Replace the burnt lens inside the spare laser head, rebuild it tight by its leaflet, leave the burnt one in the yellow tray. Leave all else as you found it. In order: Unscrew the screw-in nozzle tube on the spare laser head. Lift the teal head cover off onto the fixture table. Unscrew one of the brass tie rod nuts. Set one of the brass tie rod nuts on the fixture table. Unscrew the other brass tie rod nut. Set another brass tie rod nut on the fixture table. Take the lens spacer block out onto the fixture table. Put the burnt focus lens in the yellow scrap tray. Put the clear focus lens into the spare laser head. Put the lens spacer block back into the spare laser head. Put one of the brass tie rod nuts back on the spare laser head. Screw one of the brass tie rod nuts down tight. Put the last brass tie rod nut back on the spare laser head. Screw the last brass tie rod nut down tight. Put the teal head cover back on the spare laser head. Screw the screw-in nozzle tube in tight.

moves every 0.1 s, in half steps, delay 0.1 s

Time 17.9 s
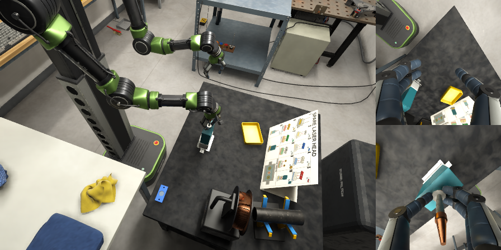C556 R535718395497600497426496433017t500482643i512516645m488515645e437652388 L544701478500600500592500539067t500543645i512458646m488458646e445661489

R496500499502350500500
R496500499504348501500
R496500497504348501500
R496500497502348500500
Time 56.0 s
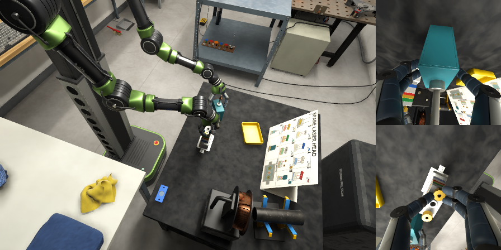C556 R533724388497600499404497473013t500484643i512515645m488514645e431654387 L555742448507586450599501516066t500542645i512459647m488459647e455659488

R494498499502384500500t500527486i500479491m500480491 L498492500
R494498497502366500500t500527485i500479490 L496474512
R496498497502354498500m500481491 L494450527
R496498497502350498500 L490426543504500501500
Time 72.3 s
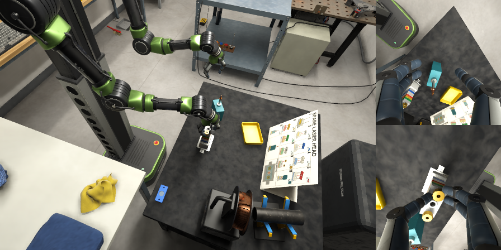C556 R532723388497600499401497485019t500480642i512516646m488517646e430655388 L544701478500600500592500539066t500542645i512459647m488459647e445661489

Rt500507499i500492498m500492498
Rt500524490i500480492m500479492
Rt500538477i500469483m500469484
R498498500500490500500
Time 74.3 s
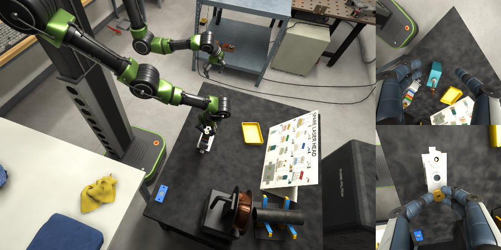C556 R532724387512599499597488480013t500483642i512513645m488512645e462633386 L544701478500600500592500539066t500542645i512459647m488459647e445661489

R496496499489348507500t500530484
R498498500491348509500
R498498500492348511500
R498498500492348511500
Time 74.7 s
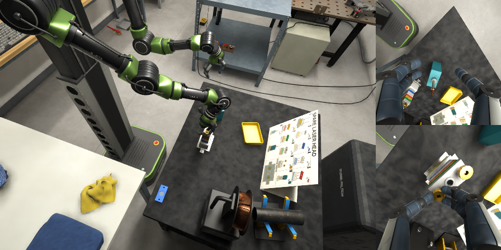C556 R532724387506600504570493571013t500483642i512513645m488512645e460635393 L544701478500600500592500539066t500542645i512459647m488459647e445661489

R496498499493348507500t500530484i500473485m500477488
R496498499495348503500
R496498499498348500500
R496498499498348500500
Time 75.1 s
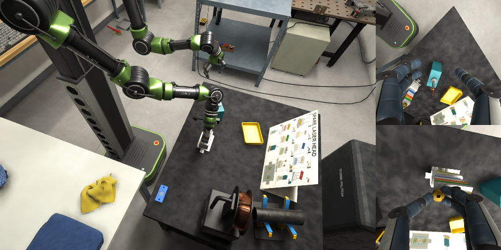C556 R532723388499600504489495599013t500482643i512513645m488512645e447646394 L544701478500600500592500539066t500542645i512459647m488459647e445661489

R496498499498348498500
R496498499498350498500
R496498499499366496500
R496498497499386496500
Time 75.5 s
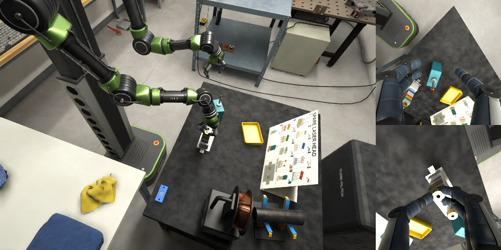C556 R532723388496600503418495557013t500482643i512513645m488512645e434653391 L544701478500600500592500539066t500542645i512459647m488459647e445661490

R496498497499412496500
R496498497501436496500
R496498497501464496500
hold
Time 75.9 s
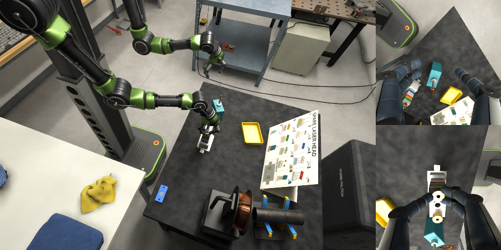C556 R532723388497600501402497520013t500482643i512513645m488512645e431655389 L544701478500600500592500539066t500542645i512459647m488459647e445661490

R498498498500494498500
hold
hold
Rt500528485i500474486m500478489
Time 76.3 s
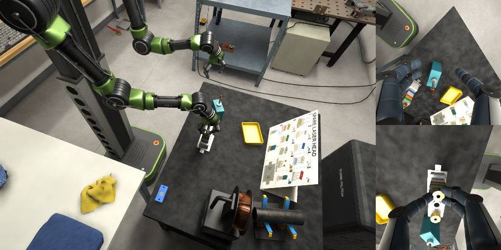C556 R532723388497600501401497516013t500482643i512513645m488512645e430655389 L544701478500600500592500539066t500542645i512459647m488459647e445661490

R496496497t500514495i500487495m500489496
R496494497t500499500i500500501m500500501
Rt500499500i500502500m500501500
R498492498500504500500t500498499i500503499m500502499
R498492498500528500500i500502499m500502499
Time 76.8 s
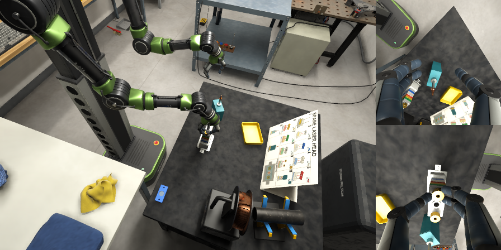C556 R532723388497600501401497516018t500479643i512515646m488514646e430655389 L544701478500600500592500539066t500542645i512459647m488459647e445661489

R498492498500556500500
R496494499500590500500
R498496500500614500500
R498498500498634500500
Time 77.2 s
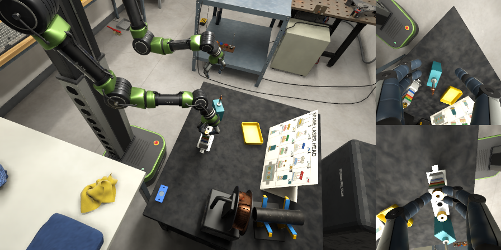C556 R532722387497600503417496556020t500479642i512516645m488516645e433654391 L544701478500600500592500539066t500542645i512459647m488459647e445661489

R500498500498644500500
R500498500498648500500
R498496498498650500500
R496496497498652498500t500502500
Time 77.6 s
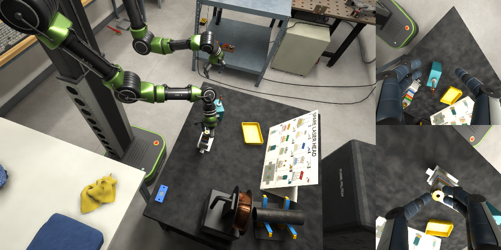C556 R532722388500600504488496599020t500479642i512516645m488516645e445647394 L544701478500600500592500539066t500542645i512459647m488459647e445661489

R494496497500652498500t500503500
R494496499503652494500t500503500
R492496499505650493500
R492498501507650491500t500502500
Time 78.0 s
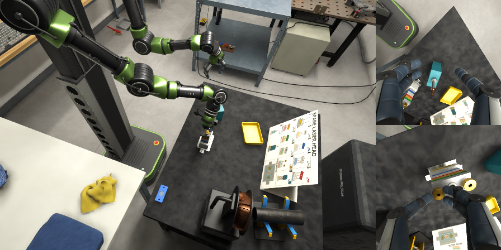C556 R532722387508600502569493572019t500480643i512516645m488516645e458637393 L544701478500600500592500539066t500542645i512459647m488459647e445661490

R492498501511650493500
R494498501512650498500t500503500
R496496499512650502500
R498496500511650506500
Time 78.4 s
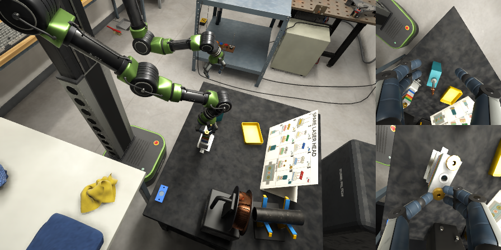C556 R532722387511599498599489493018t500481643i512517645m488516645e462633388 L544701478500600500592500539066t500542645i512459647m488459647e445661490

R498498500511652508500m500499500
R500498500509652507500t500503499
R500498500509652509500
R500498500507652507500
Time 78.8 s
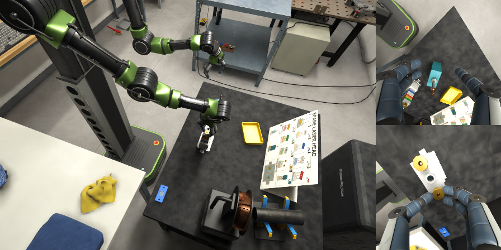C556 R532722388504600496558494418018t500481643i512517645m488515645e458637383 L544701478500600500592500539066t500542645i512459647m488459647e445661490

R500498500506652503500
R500498500502652500500t500504498
R500498500500652498500
R498500498501652496500
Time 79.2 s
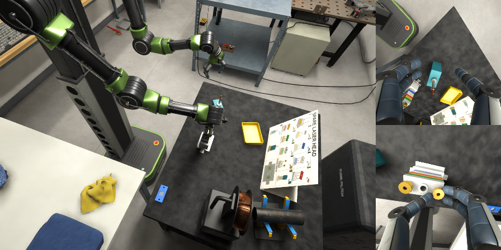C556 R532722388498600496484496401017t500482643i512517645m488515645e448645382 L544701478500600500592500539066t500542645i512459647m488459647e445661490

R498500498501650496500
R498502498501638496500
R501502496499620496500
R501504496499594496500
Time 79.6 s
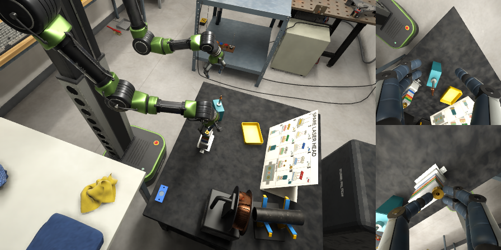C556 R532722388495600500412496454018t500481642i512517645m488515645e433654386 L544701478500600500592500539066t500542645i512459647m488459647e445661490

R499504496497570495500t500504499i500499500
R499504496499544496500t500504499
Ri500498500
hold
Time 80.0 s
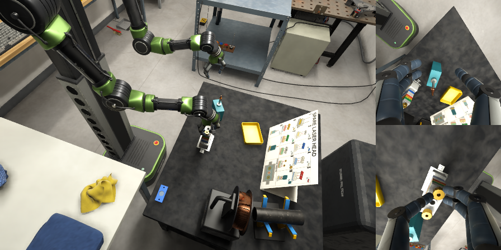C556 R532722388497600501401497484017t500482642i512517646m488516645e431655387 L544701478500600500592500539066t500542645i512459647m488459647e445661489

hold
hold
Rt500506499i500492498m500494498
Rt500521491i500480492m500481492
Rt500533480i500469484m500471485
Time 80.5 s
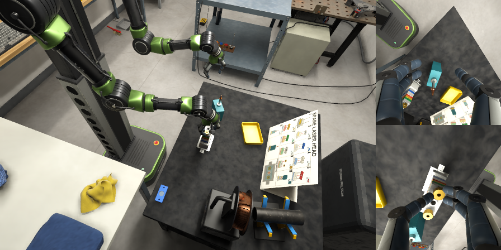C556 R532722388497600501401498485015t500483642i512516646m488515645e430655387 L544701478500600500592500539066t500542645i512459647m488459647e445661489

Rt500533479m500471485
R495508495498490500500t500527483i500470484m500472485
R495510495496464501500t500526484i500471485m500473486
R493514495494432501500t500525485i500472486m500474487
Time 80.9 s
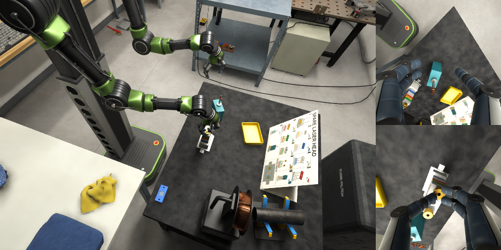C556 R532722388498600501401498484007t500489640i512514645m488512644e430655387 L544701478500600500592500539066t500542645i512459647m488459647e445661489

R493514495496400501500t500525486i500474487m500476487
R493514495498378500500t500524487m500477488
R495514495498362500500t500523487i500476488
R495514495500352500500t500522489i500476489m500478489
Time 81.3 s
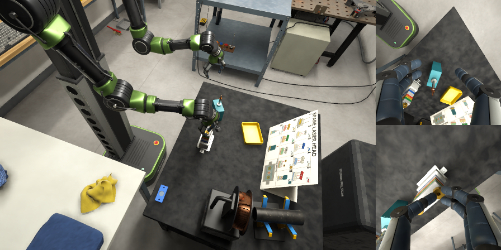C556 R532722388498600497420497440007t500488640i512514645m488512645e434653385 L544701478500600500592500539066t500542645i512459647m488459647e445661489

R495514495500348500500i500477489m500479489
R495514493500346500500t500521489
R495514493500346498500
R497514495499346496500
